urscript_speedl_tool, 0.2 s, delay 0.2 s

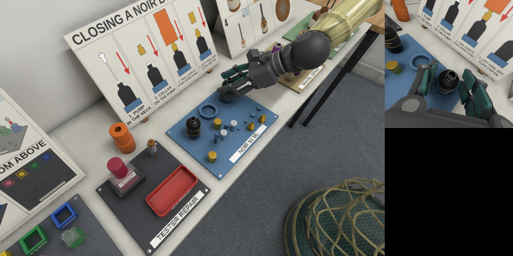R 101 472 473, -73 66 18, 25 0 97, 56. Base. Camera 524, -1 83 56, 100 2 0

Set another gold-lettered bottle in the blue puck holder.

speedl(in_tool([0.106, 0.001, -0.094, 0.00, 0.00, 0.00]), a=5)
rq_move(127)
set_base([0.000, 0.000, 0.00])
